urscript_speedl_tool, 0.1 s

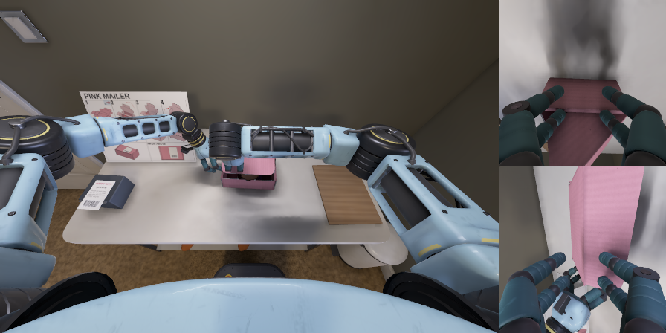R -44 437 351, 2 85 53, -4 53 -85, 42, tips 19 -29 131, 19 29 131, -19 29 131, -19 -29 131. L -129 554 402, 35 93 -2, 2 1 100, 48, tips 18 32 131, 19 -32 131, -19 -32 131, -19 32 131. Base. Head 0 55. Camera 635, 0 82 57, 100 0 0

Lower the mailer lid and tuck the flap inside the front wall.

speedl(in_tool([0.005, 0.034, 0.060, 0.61, 0.02, -0.02]), a=5) # right
rq_move(155) # right
set_thumb([0.000, 0.000, 0.000]) # right
set_index([0.000, 0.000, 0.000]) # right
set_middle([0.000, 0.000, 0.000]) # right
set_ring([0.000, 0.000, 0.000]) # right
speedl(in_tool([0.000, 0.000, 0.000, 0.00, 0.00, 0.00]), a=5) # left
rq_move(145) # left
set_thumb([0.000, 0.000, 0.000]) # left
set_index([0.000, 0.000, 0.000]) # left
set_middle([0.000, 0.000, 0.000]) # left
set_ring([0.000, 0.000, 0.000]) # left
set_base([0.000, 0.000, 0.00])
set_head([0.00, 0.00])
